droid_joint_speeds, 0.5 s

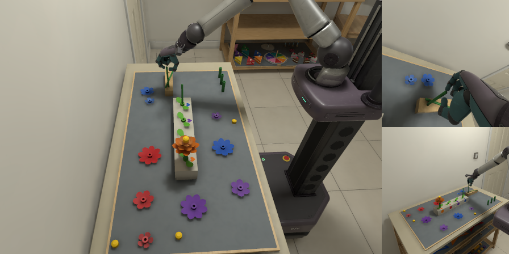R joints 38 52 27 83 100 -19 -111, 677 -221 137, 7 -3 -100, 90 -42 8, 8, tips 17 30 106, 18 64 108, 6 44 74, -10 40 66, -21 39 60. Torso joints 727. Base. Camera 646 812 819, -6 -69 -72, -100 6 2

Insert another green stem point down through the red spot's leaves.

[-0.02, 0.01, 0.00, -0.01, 0.00, -0.01, 0.01, 0.91, 0.000, 0.000, 0.000, 0.000, 0.000, 0.000, 0.000, 0.000, 0.000, 0.000, 0.000, 0.000, 0.000, 0.000, 0.000, 0.000, 0.000, 0.000, 0.000]
